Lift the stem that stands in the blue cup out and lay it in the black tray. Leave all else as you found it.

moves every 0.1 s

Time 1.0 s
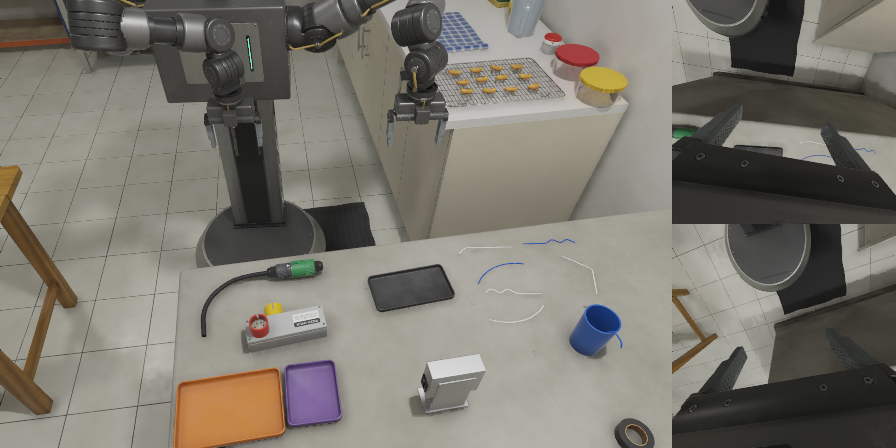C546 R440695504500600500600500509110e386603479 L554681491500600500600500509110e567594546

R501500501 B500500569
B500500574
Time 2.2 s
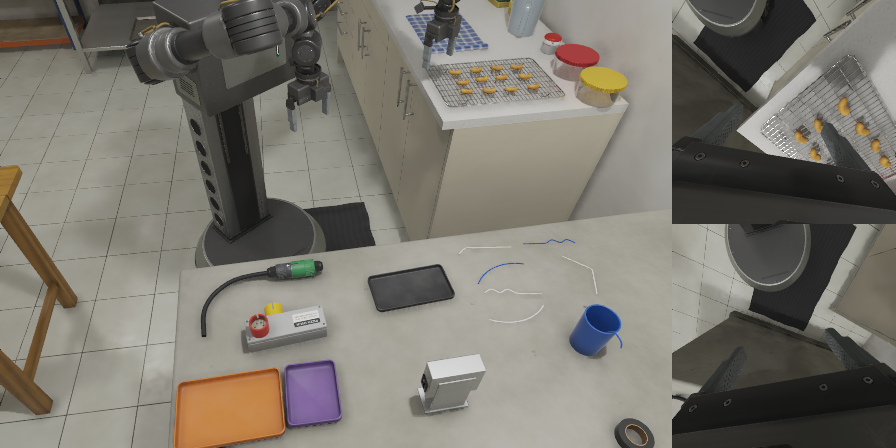C546 R486695533500600500570500571110e462603479 L582681597500600500570500571110e556594647

B500500563
L499499499 B500500557
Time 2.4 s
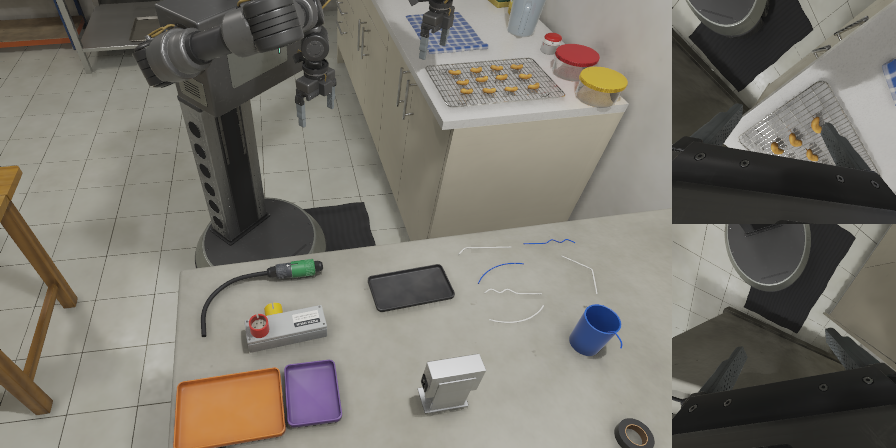C546 R491695539500600500563500578110e472603483 L580681612500600500563500578110e550594659

B500500549
L499500498 B500500542
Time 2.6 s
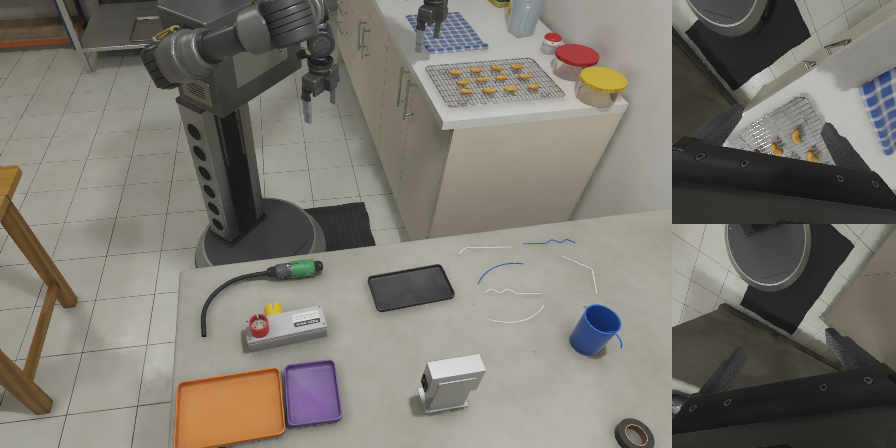C546 R493695544500600500557500582110e479603487 L577681622500600500557500582110e543594669

L500500498 B500500535
B500500526
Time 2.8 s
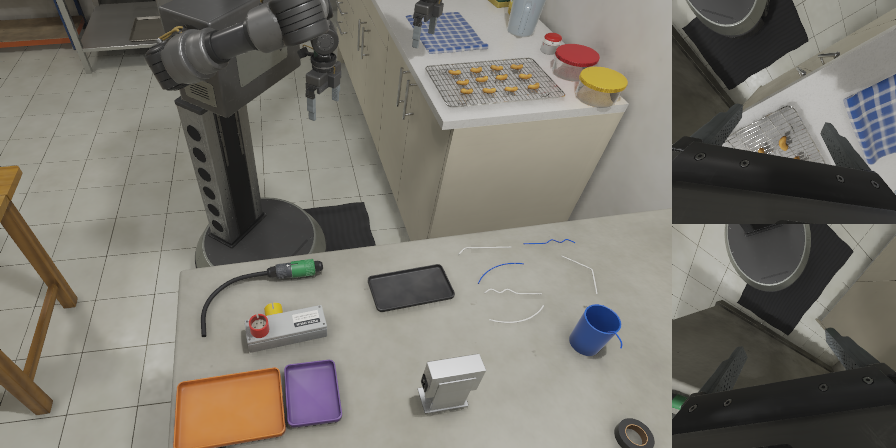C546 R495695547500600500553500585110e484603490 L575681630500600500553500585110e538594675

B500500517
R499500498 L500499498 B500500508
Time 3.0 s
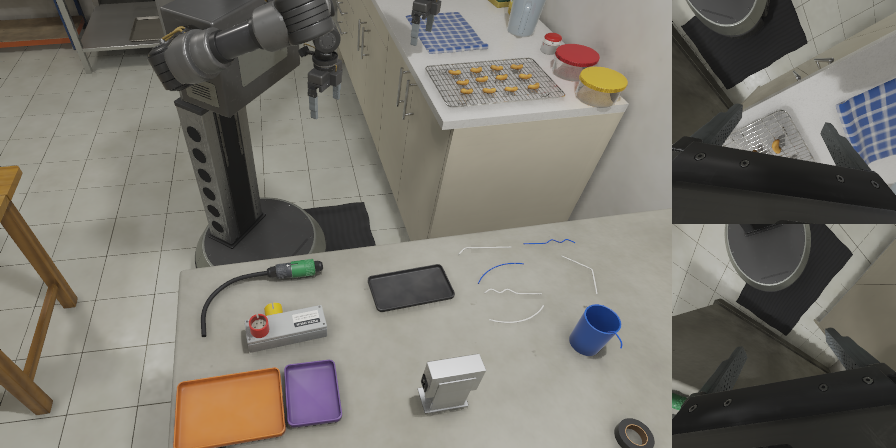C546 R496695549500600500551500586110e487603492 L574681633500600500551500586110e536594678

B501500499
B503500490
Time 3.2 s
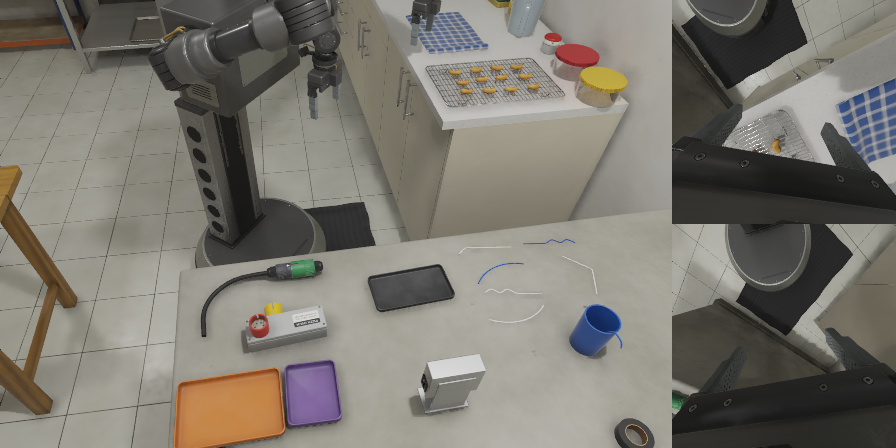C546 R496695548500600500552500586110e487603492 L574681632500600500552500586110e536594678

L500500499 B507500482
B511500473
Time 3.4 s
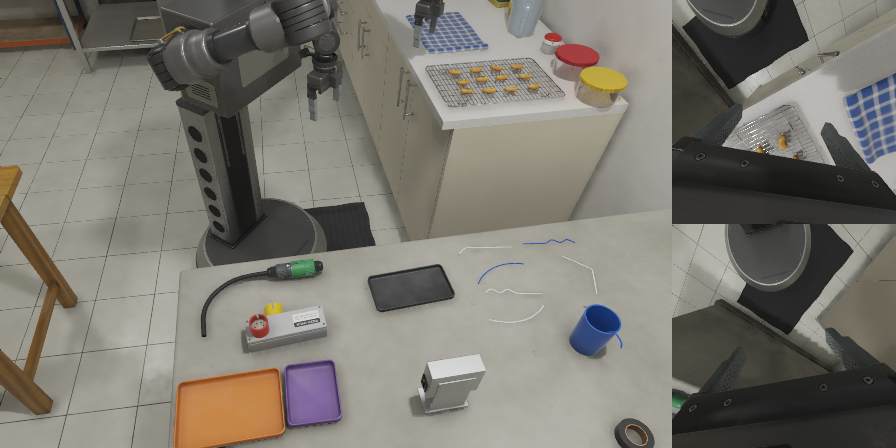C546 R496695545500600500554500584110e486603489 L577681626500600500554500584110e539594674

L501501498 B514500465
B516499457
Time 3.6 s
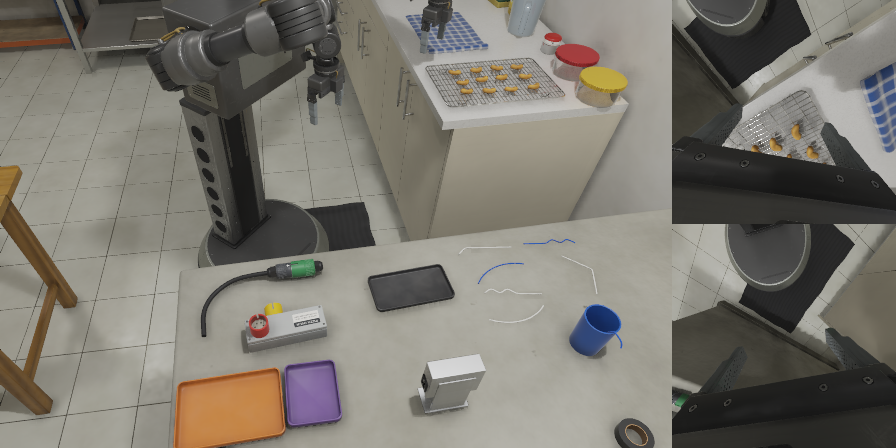C546 R497695539500600500559500581110e484603485 L583681616500600500559500581110e546594667

B519499450
R499499499 L499499498 B522499443
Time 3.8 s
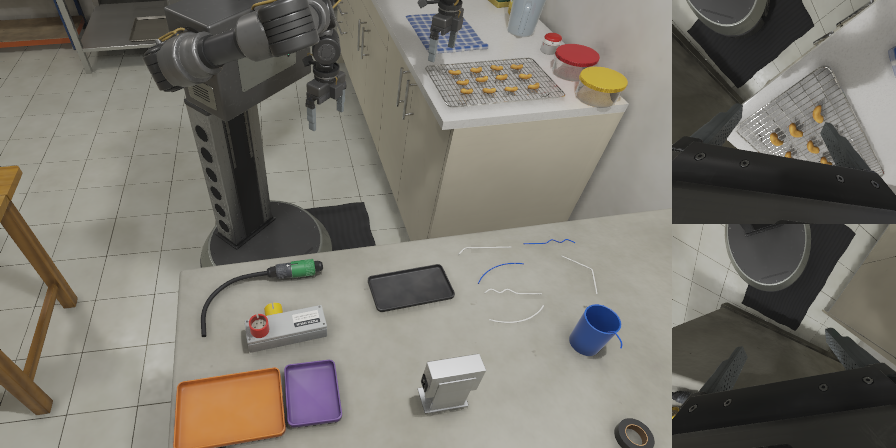C546 R497695531500600500565500576110e480603479 L588681601500600500565500576110e556594655

B524499438
B526498432
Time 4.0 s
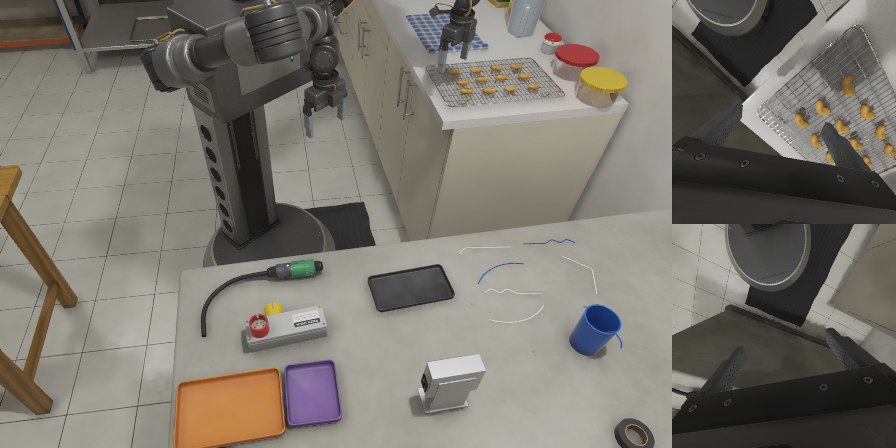C546 R496695522500600500572500569110e474603471 L594681582500600500572500569110e566594640

B528498427
L500499498 B529498425
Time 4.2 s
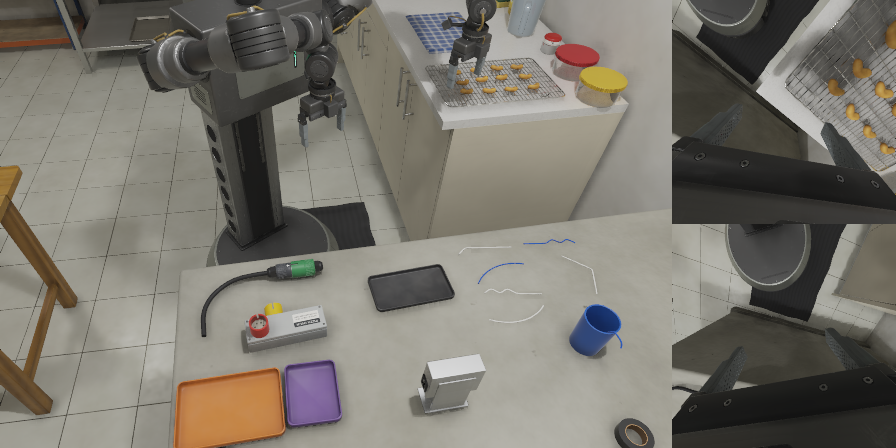C546 R494695510500600500580500561110e466603463 L598681559500600500580500561110e577594620

B531498423
B532497419
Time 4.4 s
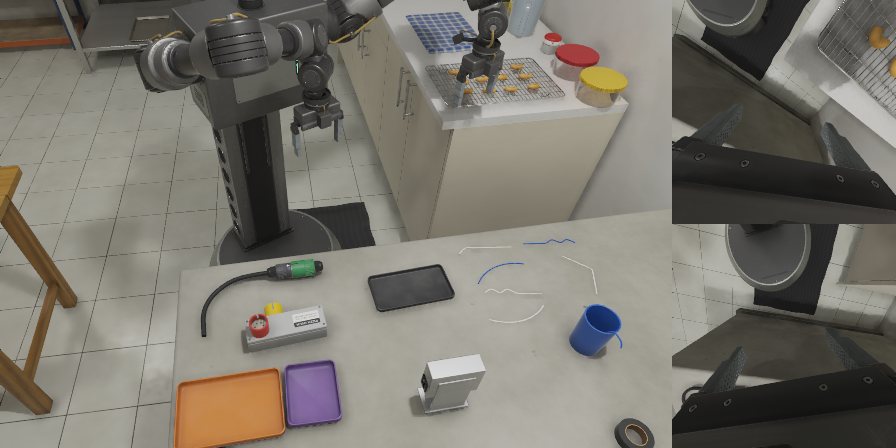C546 R490695499500600500586500551110e458603455 L599681534500600500586500551110e585594599

B532497417
B532497417
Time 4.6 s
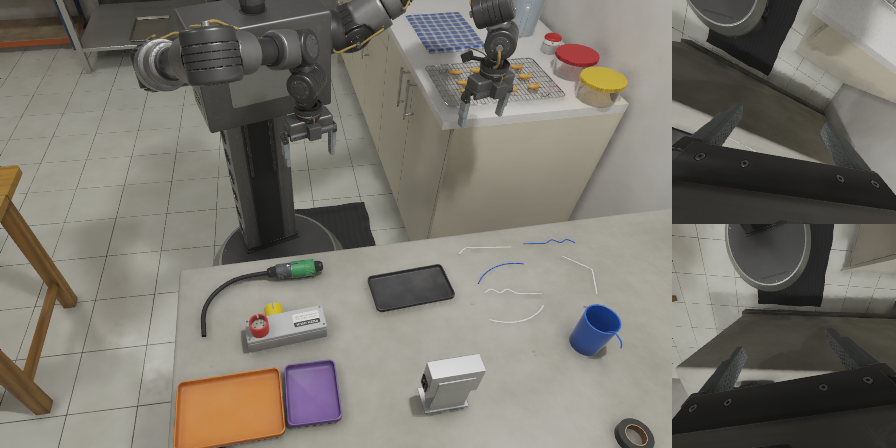C546 R485695487500600500592500539110e447603448 L598681508500600500592500539110e592594574

B532497419
B532497419
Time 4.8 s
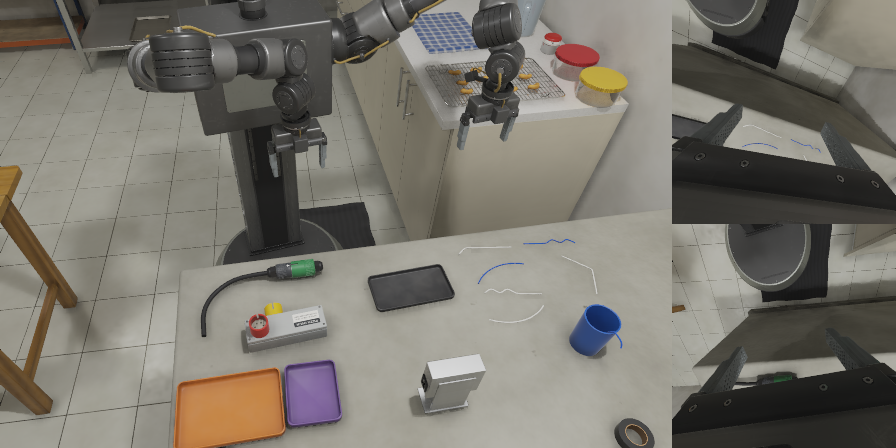C546 R478695476500600500596500527110e436603442 L593681483500600500596500527110e596594549

B530498424
R499500501 B530498426
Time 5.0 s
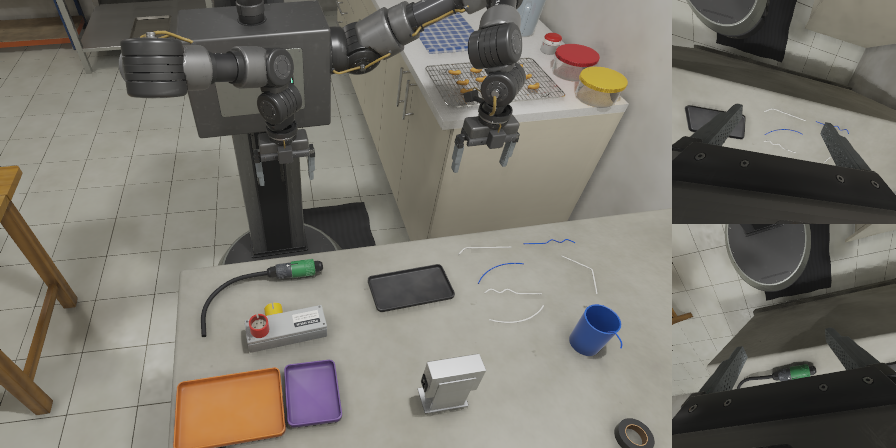C546 R471695467500600500599500516110e425603438 L586681461500600500599500516110e596594525

B528498429
B526498432
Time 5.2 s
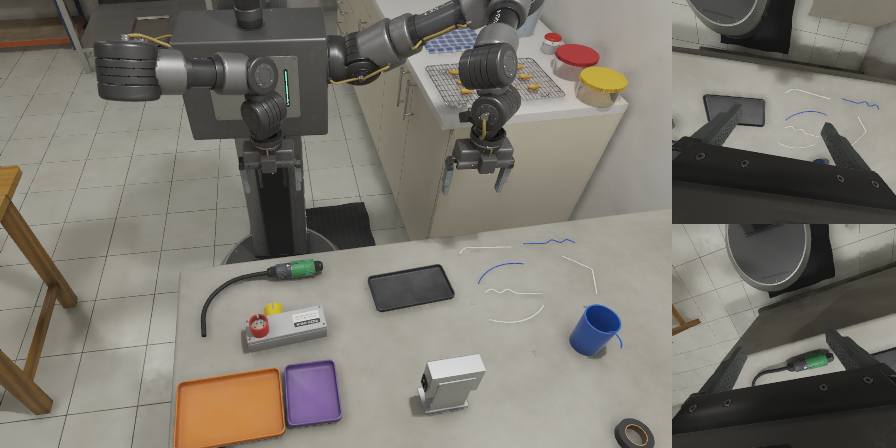C546 R463695459500600500600500505110e414603435 L577681440500600500600500505110e594594503

B523498440
B521498446
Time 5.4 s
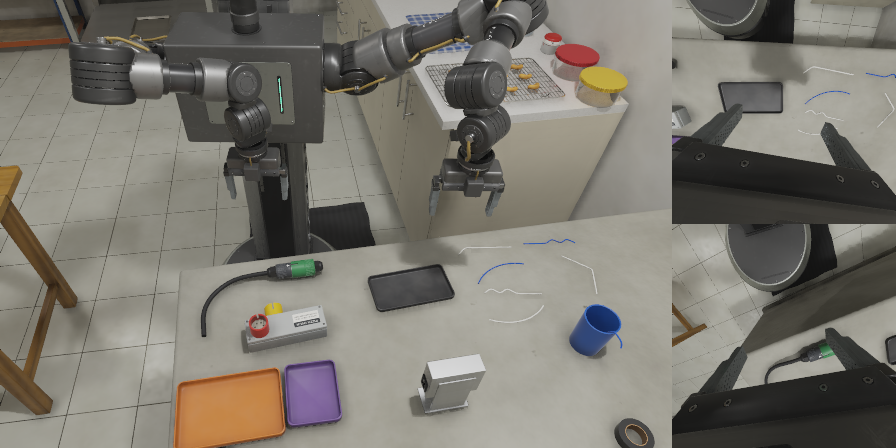C546 R456695453500600500600500496110e404603434 L567681424500600500600500496110e590594485

B519499452
L501500502 B516499460
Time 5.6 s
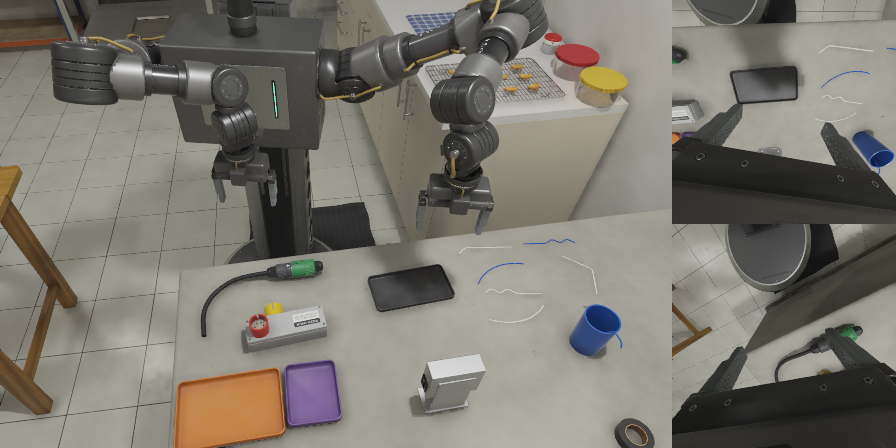C546 R451695449500600500599500490110e397603433 L560681413500600500599500490110e586594470

B513499467
B509499474
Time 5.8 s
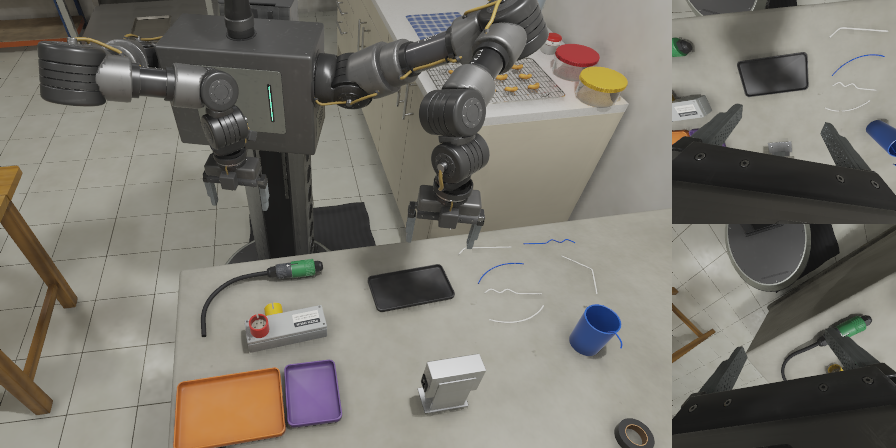C546 R447695446500600500599500485110e392603433 L554681405500600500599500485110e582594461

R501499501 L500499502 B506499483
L501499503 B503499491
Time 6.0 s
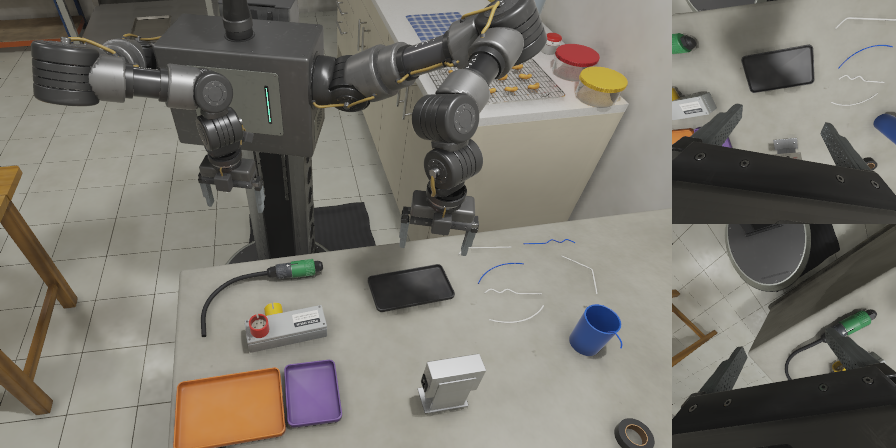C546 R445695445500600500599500483110e389603433 L551681403500600500599500483110e580594456

hold
hold
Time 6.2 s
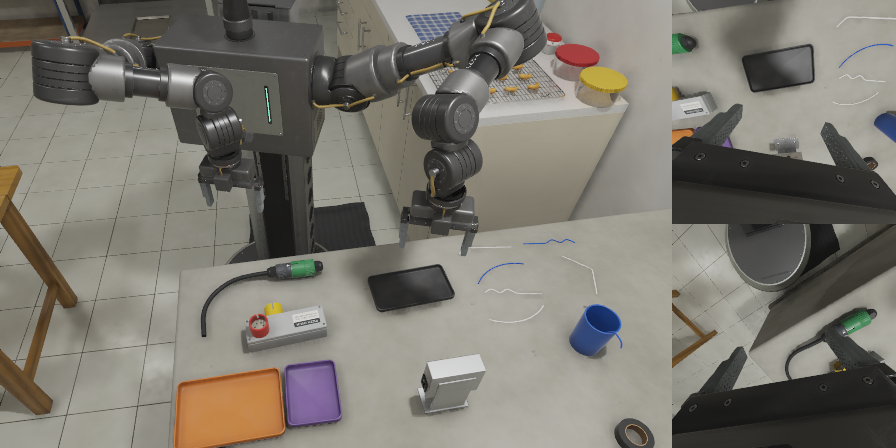C546 R445695446500600500599500483110e389603433 L552681403500600500599500483110e580594455

hold
hold
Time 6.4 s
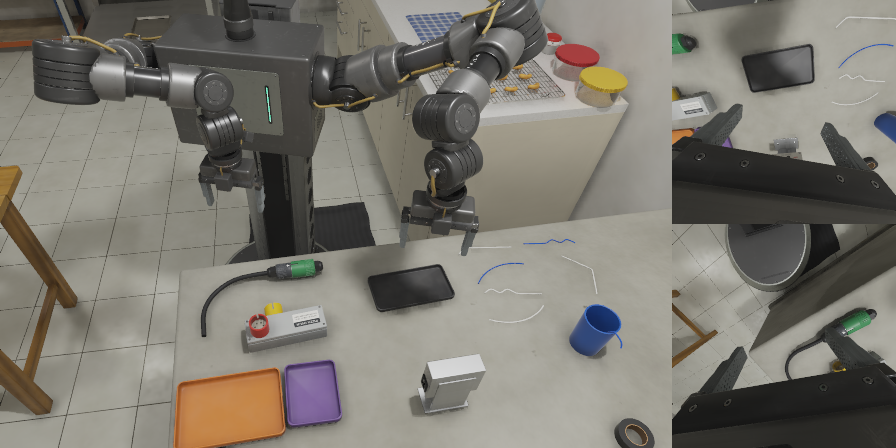C546 R445695446500600500599500483110e389603433 L552681403500600500599500483110e580594455

L512501496497498500494 B500500500
L528503491493497499486
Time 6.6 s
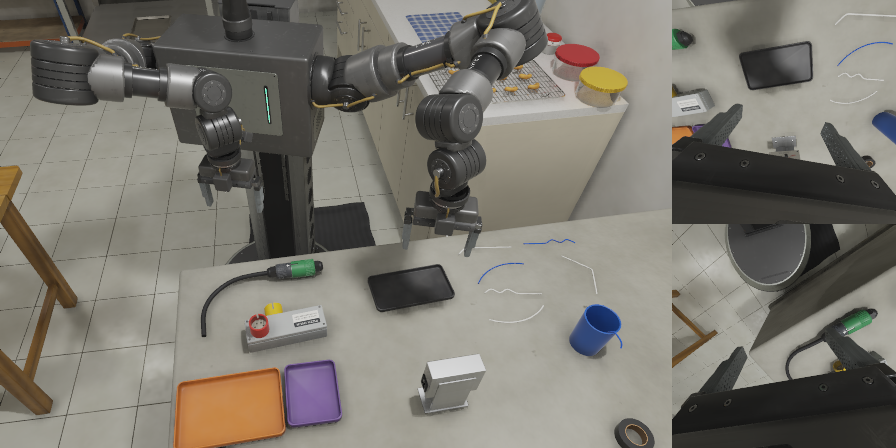C546 R445695445500600500599500483110e389603433 L555682402500600497599499485105e581595456

L541505488490495499500
L547506486488494499489e521515524
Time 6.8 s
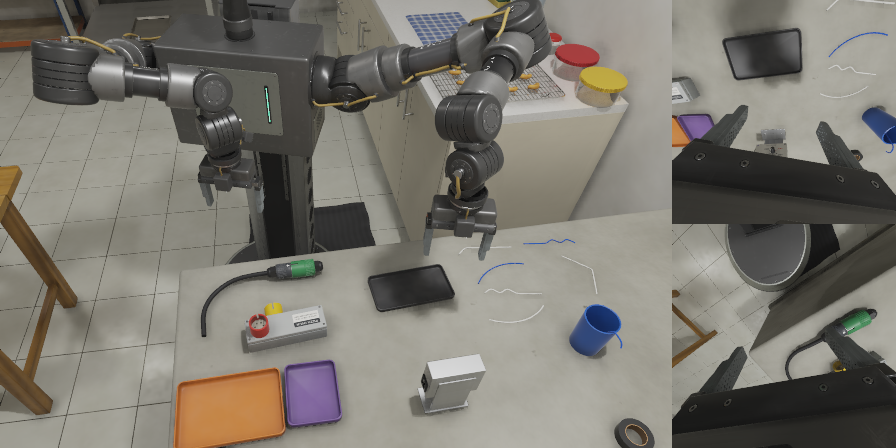C546 R445695446500600500599500483110e389603433 L564683399501599489599498489089e586599460

L550505485487494499500e520516525
L550503484487494499492
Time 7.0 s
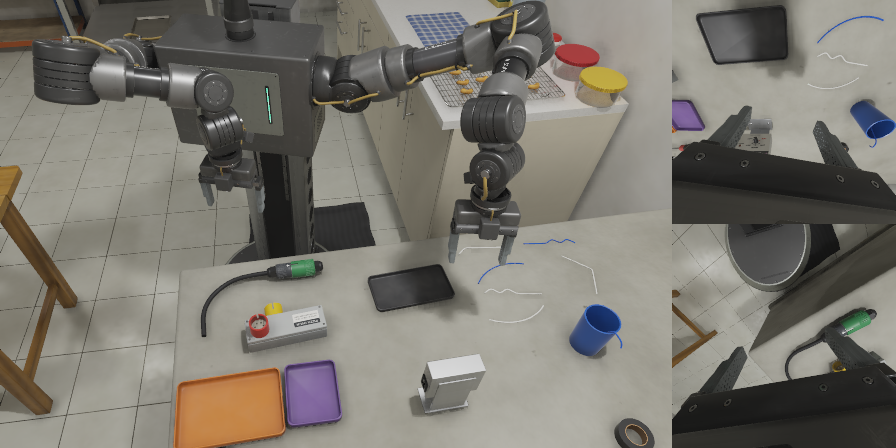C546 R445695446500600500599500483110e389603433 L575684396502598480600497493080e590602466

L550503484487494499500
L551504484487494498491
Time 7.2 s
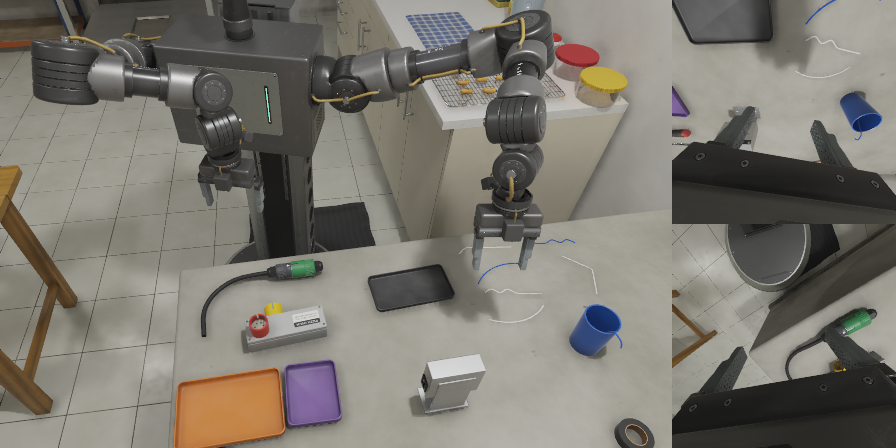C546 R445695446500600500599500483110e389603433 L586685392503596471600496498072e595608471

L552504484487494499500
L552503484487494499491
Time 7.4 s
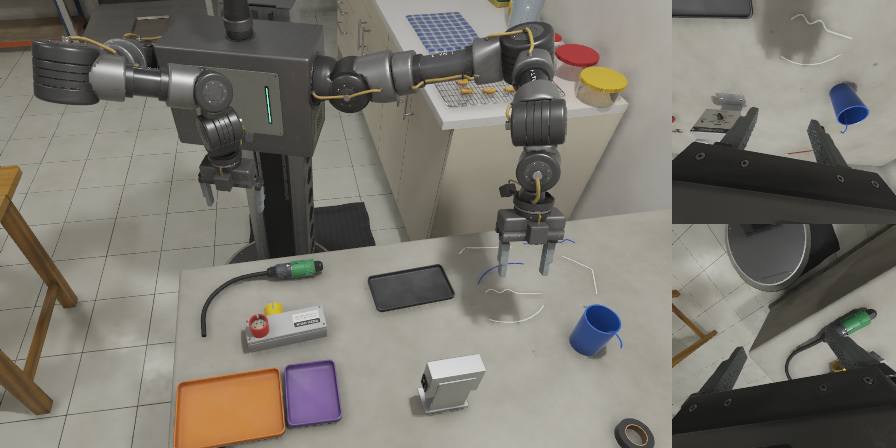C546 R445695446500600500599500483110e389603433 L597686389505592462600496502063e599615475

L551502485488494499500
L550503485488495500491e508520512
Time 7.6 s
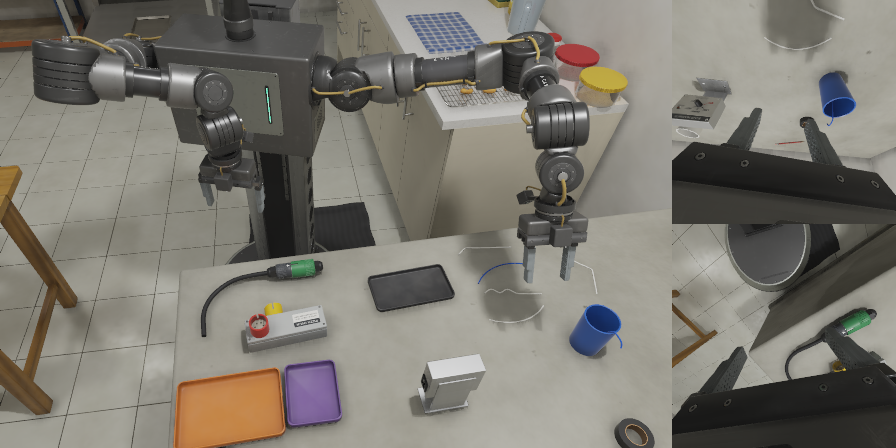C546 R445695446500600500599500483110e389603433 L608686386507589455600496507054e602621478

L551504484488495500500e506516510
L551505484488495500493e504514504
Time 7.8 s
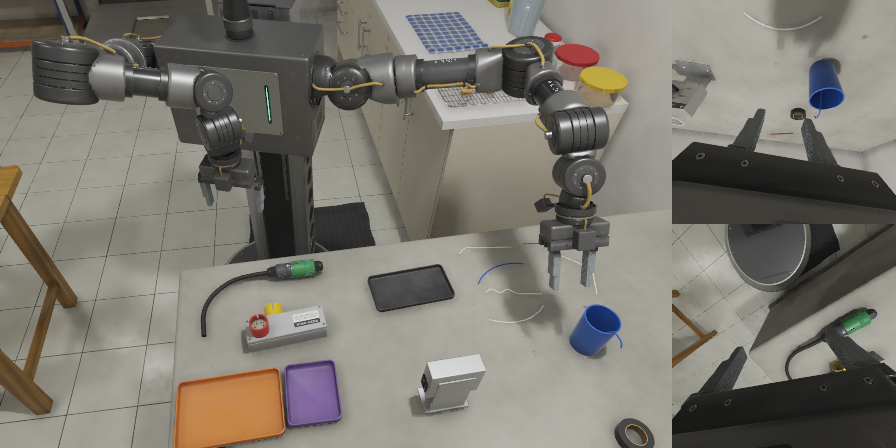C546 R445695446500600500599500483110e389603433 L619687383508585448599497510045e603625480

L549506486489495500500
L546506487490496500495
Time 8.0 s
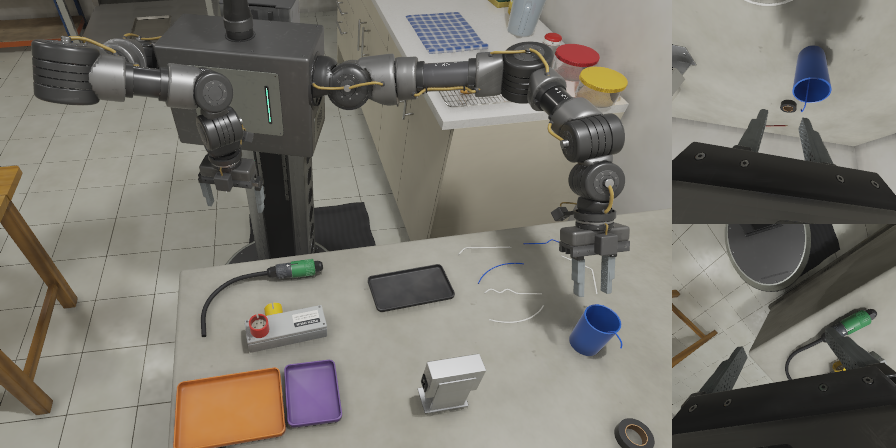C546 R445695446500600500599500483110e389603433 L629689380509581442599499514039e603628480

L537503489492497500500
L527503492494498500500
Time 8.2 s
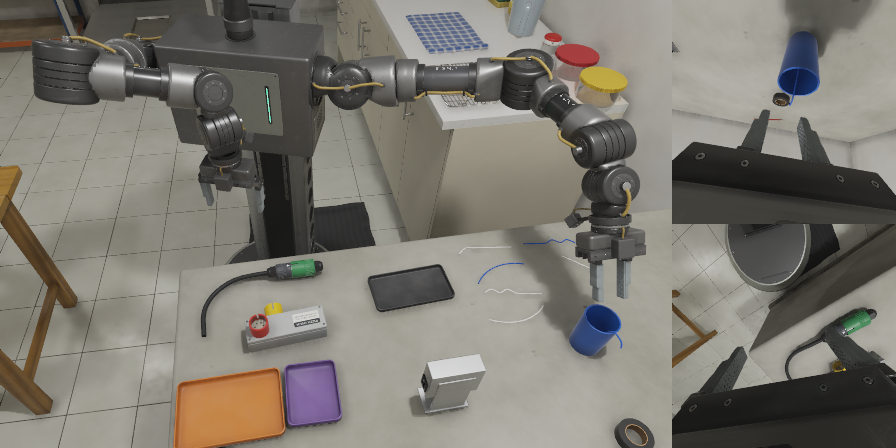C546 R445695446500600500599500483110e389603433 L636690378510578438599500515039e604631479

L515501496
hold
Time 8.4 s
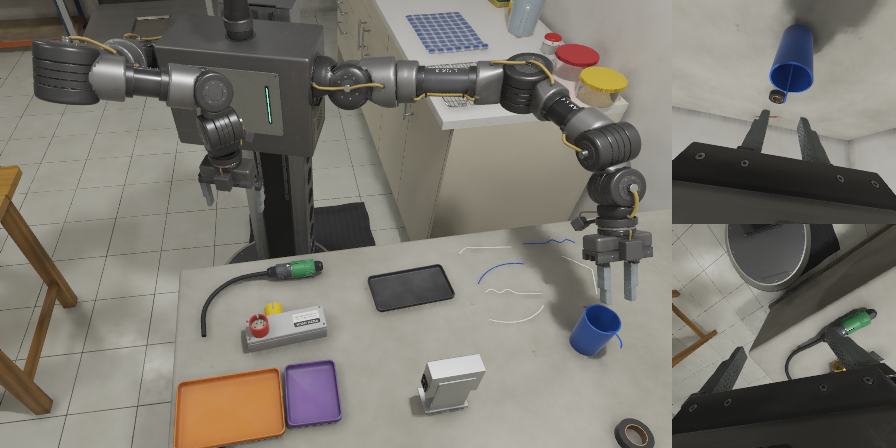C546 R445695446500600500599500483110e389603433 L639690378510577437599500516039e604633478

hold
L500498500
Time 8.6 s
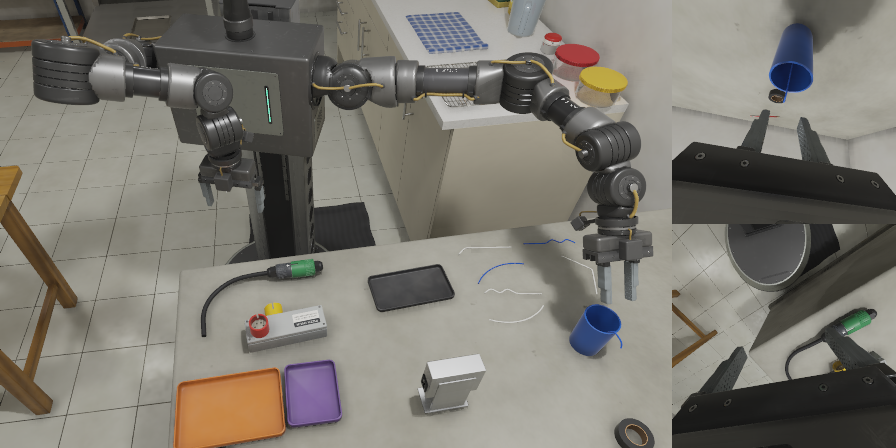C546 R445695446500600500599500483110e389603433 L639690378510577436599500516039e604633478

L500499500500499500500
hold
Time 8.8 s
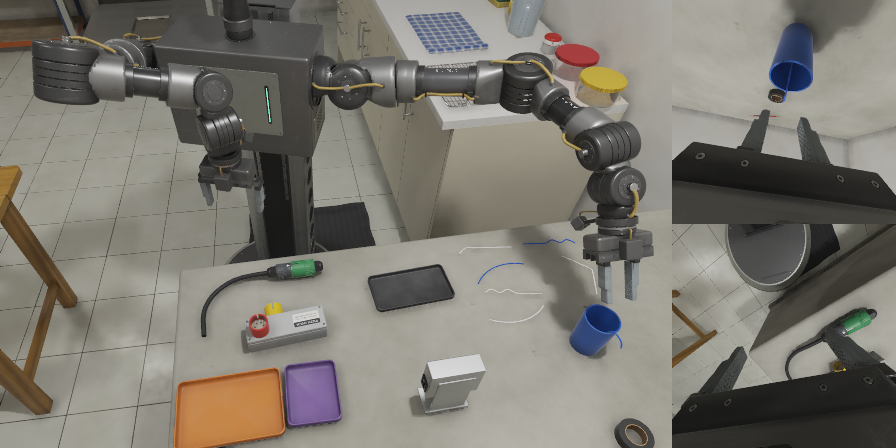C546 R445695446500600500599500483110e389603433 L639690378511577437599500517039e604633478

hold
L500506494500500500497
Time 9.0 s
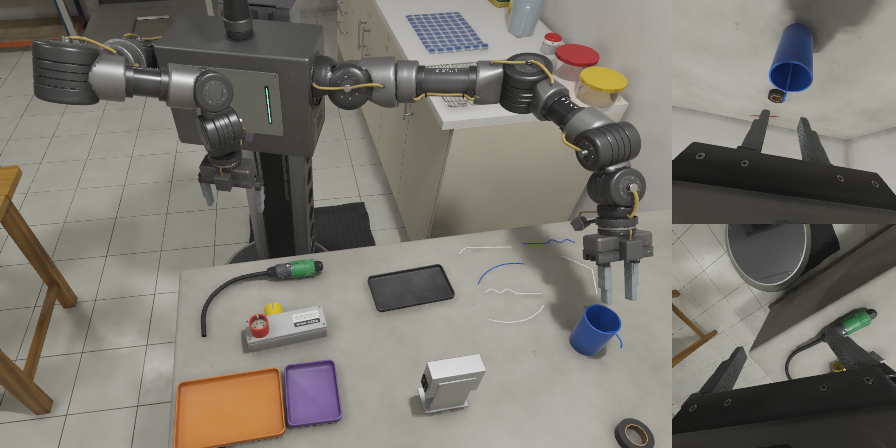C546 R445695446500600500599500483110e389603433 L639690377511577437599500517039e604633478

L502513487499500499494
L504520483e496556475
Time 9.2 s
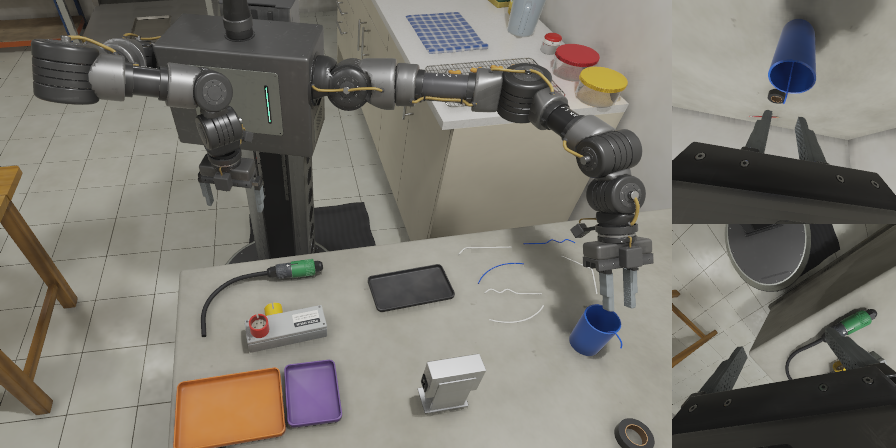C546 R445695446500600500599500483110e389603433 L640693374512576436599499517033e604637475

L503524483500500500496e490565468
L499528483
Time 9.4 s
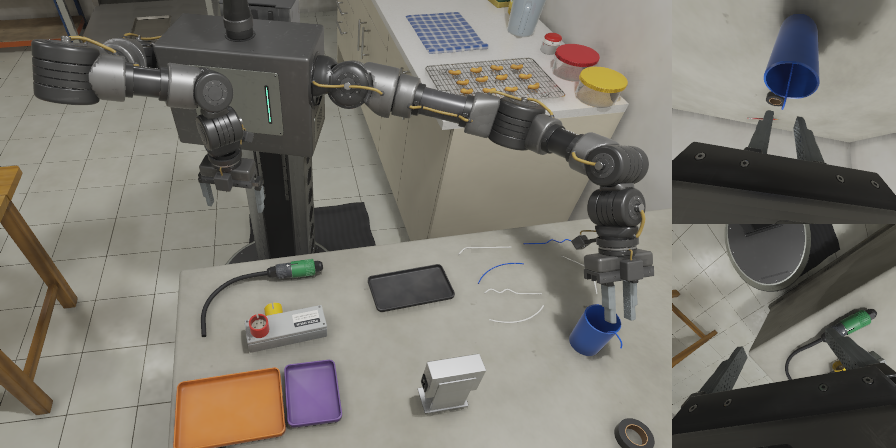C546 R445695446500600500599500483110e389603433 L640699371510576436599500516029e602652468

L500524483501500500500
L500515486
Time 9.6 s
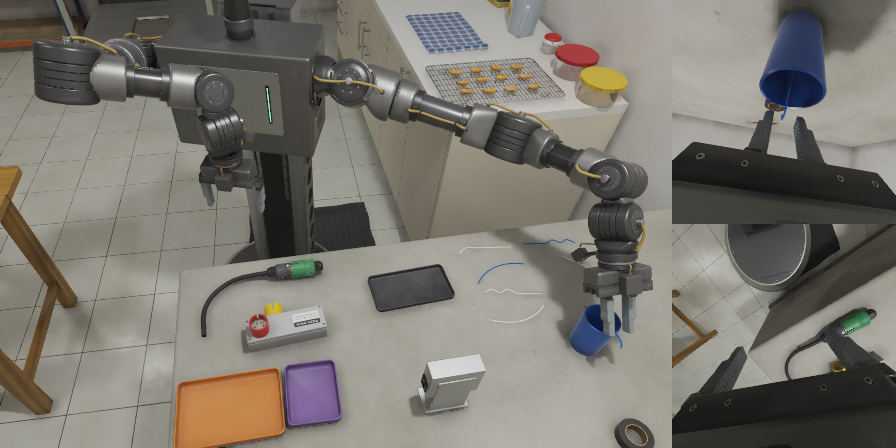C546 R445695446500600500599500483110e389603433 L640704367510577437599500516029e599657462

L500510489
L501507493
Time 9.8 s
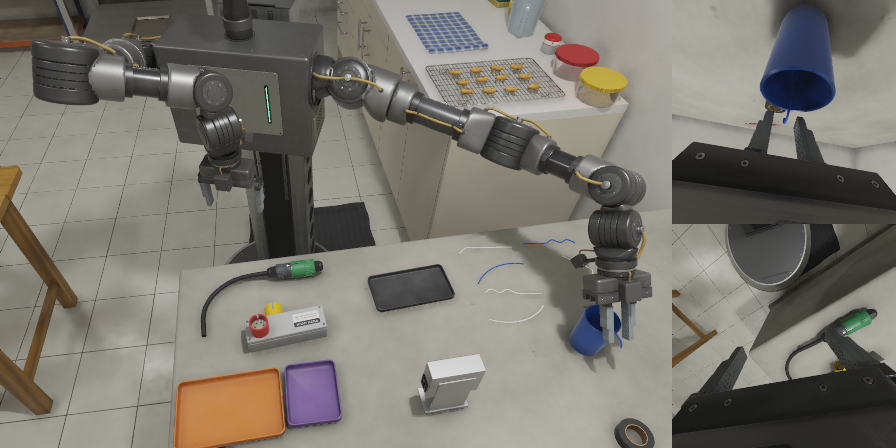C546 R445695446500600500599500483110e389603433 L640706365511577437599500516029e598658459

hold
hold
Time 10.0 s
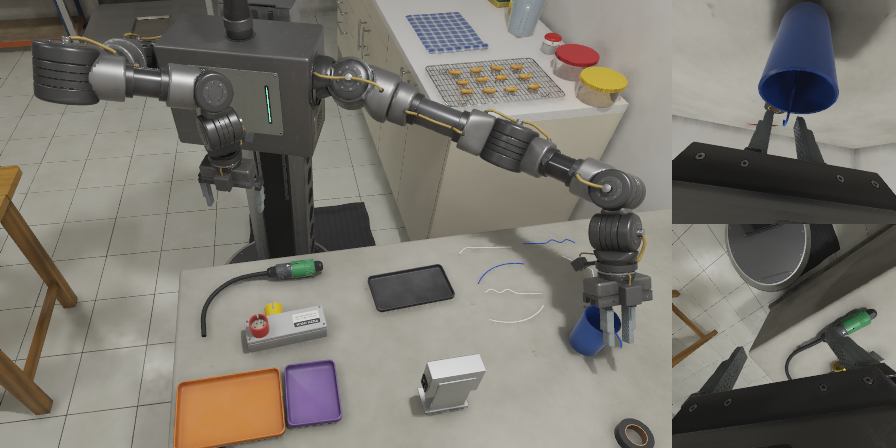C546 R445695446500600500599500483110e389603433 L641707364511577437599500516029e597658457

L500499501500500500470
hold
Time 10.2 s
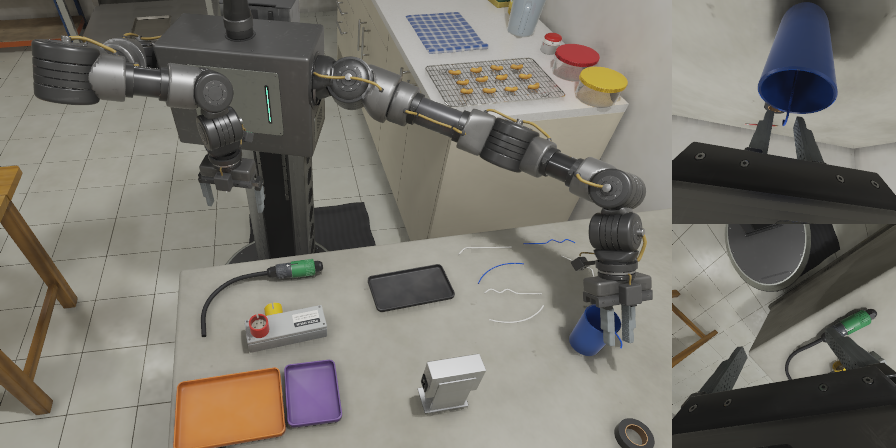C546 R445695446500600500599500483110e389603433 L641707365511577437599500516021e597658457

hold
hold
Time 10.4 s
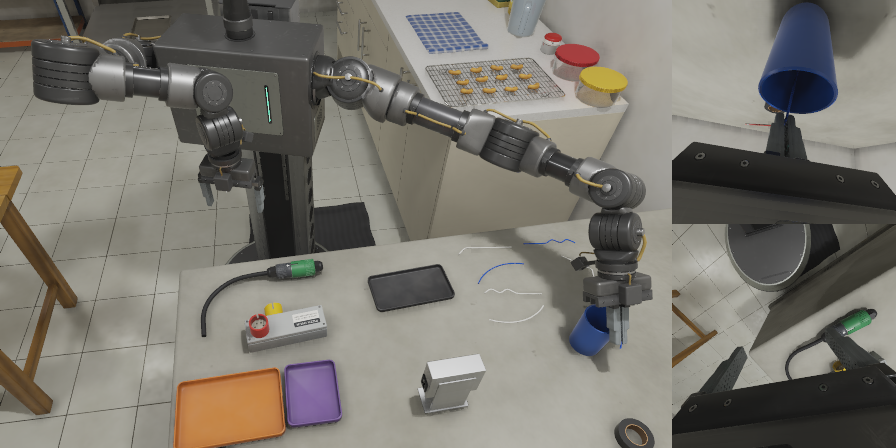C546 R445695446500600500599500483110e389603433 L640707365511577437599500516001e597658457

hold
hold
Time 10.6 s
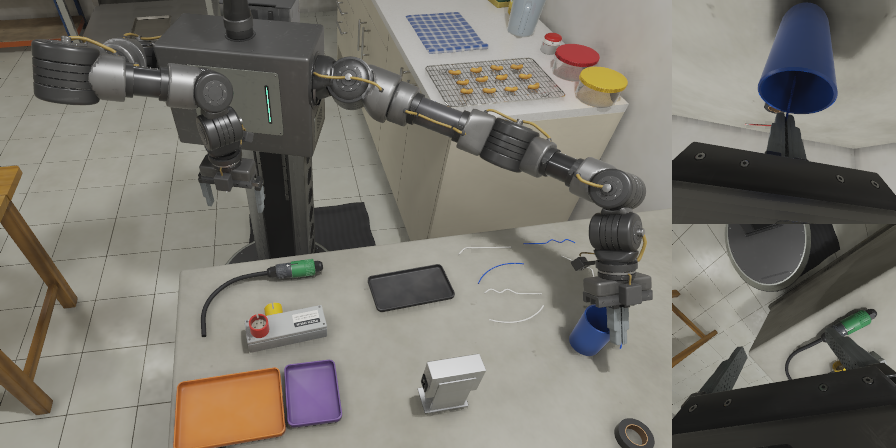C546 R445695446500600500599500483110e389603433 L641707365511577437599500516001e597658457

hold
hold
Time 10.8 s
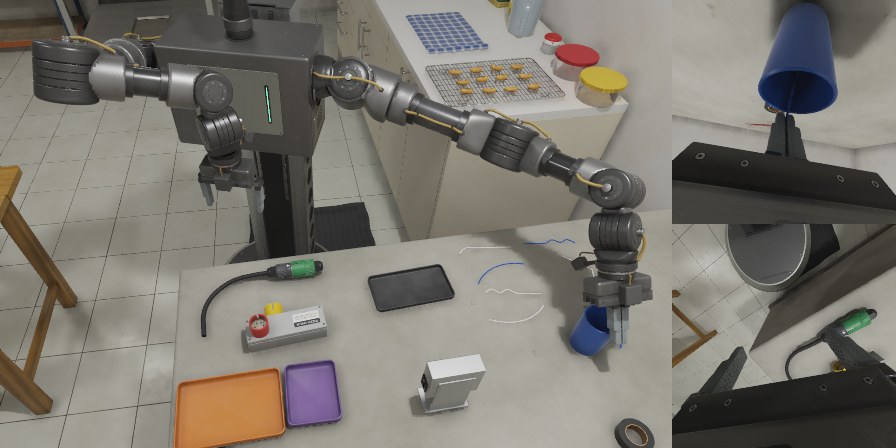C546 R445695446500600500599500483110e389603433 L640707365511577437599500516001e597658457

L500488500
L500476500
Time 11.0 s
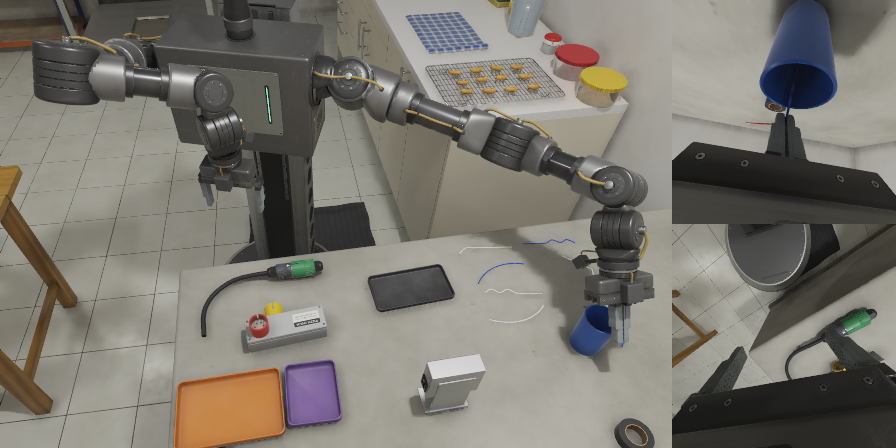C546 R445695446500600500599500483110e389603433 L641704365511577437599500517001e597658457

L500466500
L499460500
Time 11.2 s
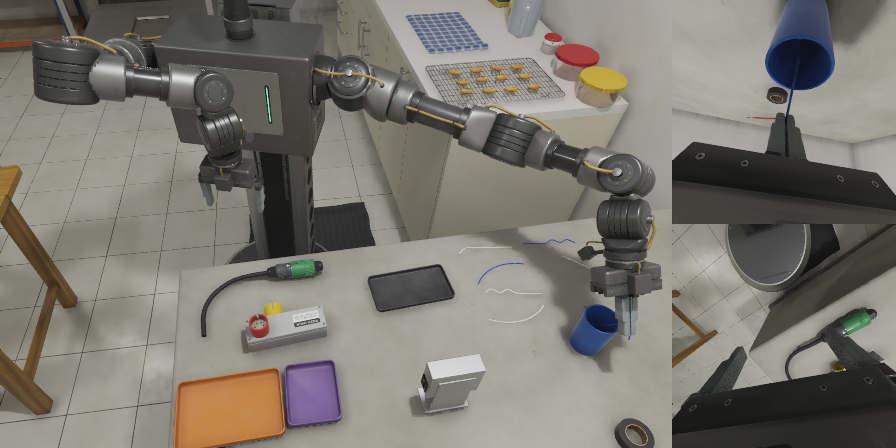C546 R445695446500600500599500483110e389603433 L641696365511577437599500517001e597654456

L499457500
L499459500
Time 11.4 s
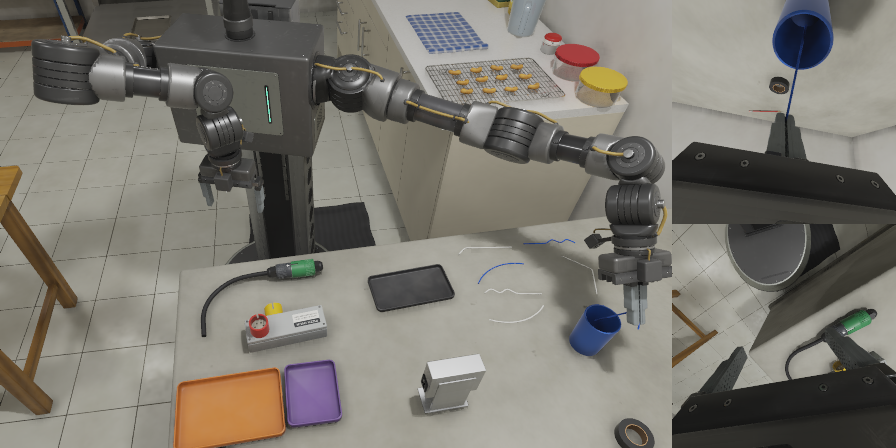C546 R445695446500600500599500483110e389603433 L641687365511577437599500516001e596650454

L499465500
L499472500
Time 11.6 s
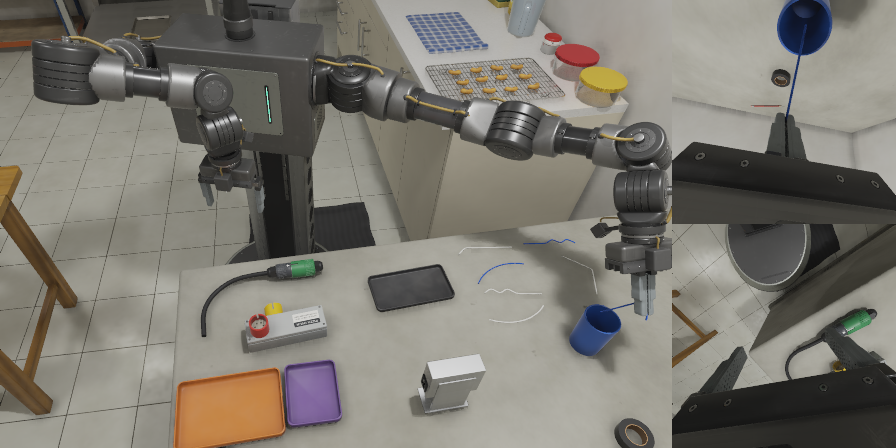C546 R445695446500600500599500483110e389603433 L640680365511577437599500516001e596645452

L499484500
hold
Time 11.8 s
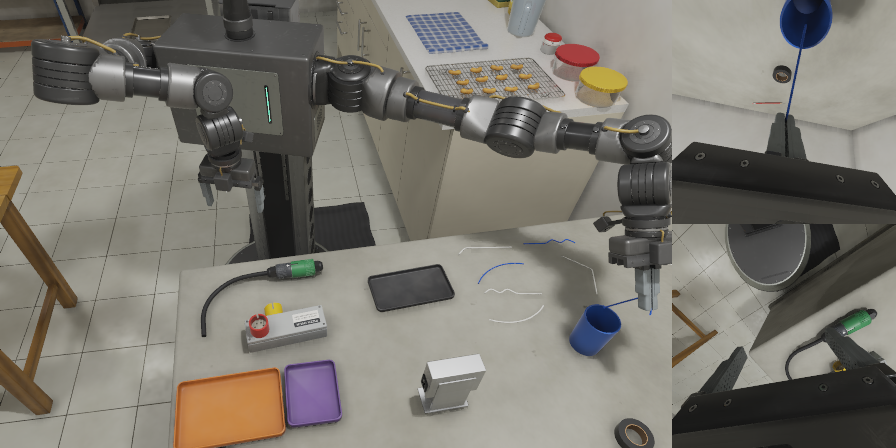C546 R445695446500600500599500483110e389603433 L640677365511577437599500516001e595643451

L500500500
hold
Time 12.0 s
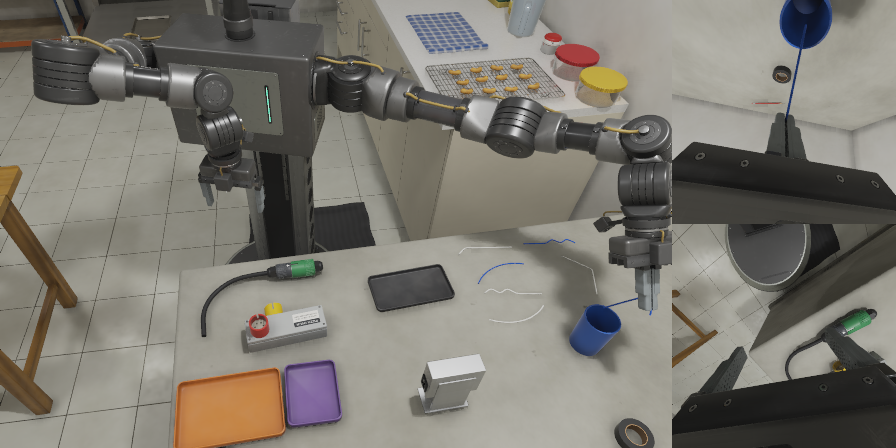C546 R445695446500600500599500483110e389603433 L640677365511577437599500516001e595643451

L498500501
L487502506502503497500
